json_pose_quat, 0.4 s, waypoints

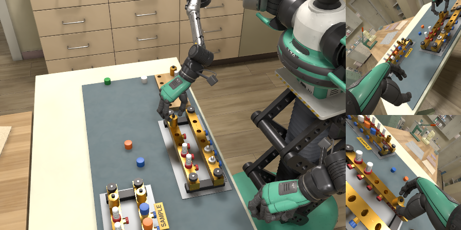R 485 -77 102, 0 -1 -100, 99 14 0, 28, tips 15 23 124, 24 66 125, 6 67 126, -10 43 56, -22 42 51. L 417 419 170, 0 -1 -100, -85 53 0, 42, tips 15 -18 124, 24 -75 126, 6 -75 125, -9 -40 66, -21 -39 60. Base. Camera 821 857 945, -26 -72 -65, -94 34 0
{"right": {"position": [0.485, -0.077, 0.102], "rotation": [0.006, 0.656, 0.755, -0.003], "gripper": 0.028, "thumb": [0.015, 0.023, 0.124], "index": [0.024, 0.066, 0.125], "middle": [0.006, 0.067, 0.126], "ring": [-0.010, 0.043, 0.056], "little": [-0.022, 0.042, 0.051]}, "left": {"position": [0.417, 0.419, 0.170], "rotation": [0.003, 0.487, -0.873, 0.003], "gripper": 0.042, "thumb": [0.015, -0.018, 0.124], "index": [0.024, -0.075, 0.126], "middle": [0.006, -0.075, 0.125], "ring": [-0.009, -0.040, 0.066], "little": [-0.021, -0.039, 0.060]}, "base": [0.000, 0.000, 0.000]}

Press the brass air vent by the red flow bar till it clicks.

{"right": {"position": [0.485, -0.077, 0.112], "rotation": [0.001, 0.656, 0.755, -0.004], "gripper": 0.030, "thumb": [0.015, 0.024, 0.124], "index": [0.024, 0.068, 0.125], "middle": [0.006, 0.069, 0.125], "ring": [-0.010, 0.040, 0.062], "little": [-0.021, 0.039, 0.056]}, "left": {"gripper": 0.041, "index": [0.023, -0.074, 0.126]}}
